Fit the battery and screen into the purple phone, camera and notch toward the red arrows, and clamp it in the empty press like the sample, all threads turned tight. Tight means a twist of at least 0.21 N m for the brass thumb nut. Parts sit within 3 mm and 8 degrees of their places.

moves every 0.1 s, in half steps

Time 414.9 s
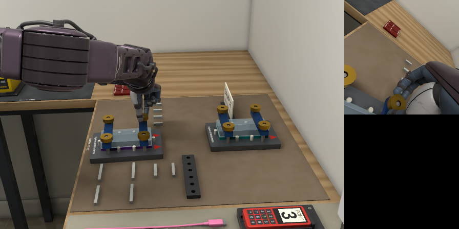C529 R478619465500600500512500599021t513523605i520555605m505557605r492533554l482533549e456551383

Ri498490497r500500497
R499498502500512500500t503523492i498489497l501500498
R499500502500534500500t503523492m500487495r500500498l500500498
R499500502498552499500t503524491i498488496r500500498
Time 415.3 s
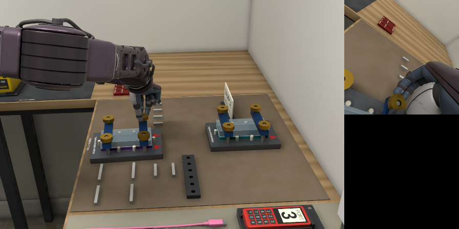C529 R478619465500600500525500597020t511523604i520555605m505556605r492533552l482533547e456550383

R497500501498560499500t504526490i498487496m500487495r500500498l500500498
R499500502500562500500t506527489i498487495m500486494r500500498
R499498502502564501500t509530487i498486495m499484493r500500498l500501498e502514501
R502498501500564500500t512531487m499483493r500501498
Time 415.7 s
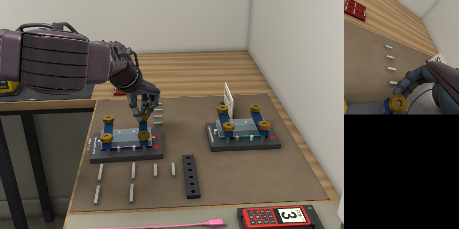C529 R478619465500600500556501583018t505524603i521553605m506557605r492533550l482533545e456552383

R502498501500566500500t515530486m498482492
R504498502501552498500r500501499l500501499
R504498500501530498500
hold
